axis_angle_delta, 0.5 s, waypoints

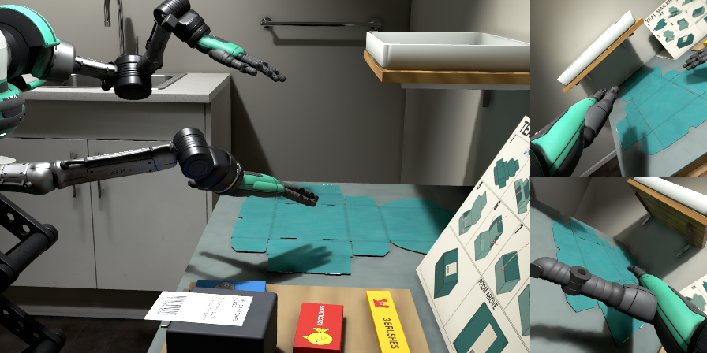R 653 -206 855, 18 19 -97, 68 68 26, 96, tips 122 1 32, 27 143 97, 5 154 102, -17 145 97, -40 121 88. L 564 141 1035, 17 -1 -99, -98 8 -17, 30, tips 55 -104 75, 27 -143 97, 5 -153 102, -17 -144 98, -39 -121 88. Base. Camera 731 -1291 1245, -7 96 -26, 100 7 1

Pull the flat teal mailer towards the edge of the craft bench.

right position: 1.3 0.0 -4.1; rotation: -0.36 -0.84 -0.42 0.1; thumb: 0.0 0.0 0.0; index: 0.0 0.0 0.0; middle: 0.0 0.0 0.0; ring: 0.0 0.0 0.1; little: 0.0 0.2 -0.3
left position: 2.7 -8.6 -8.1; rotation: -0.02 -0.92 -0.39 8.4; thumb: 0.0 0.0 0.0; index: 0.0 0.0 0.0; middle: 0.0 0.0 0.0; ring: 0.0 0.0 0.0; little: 0.0 -0.2 -0.3
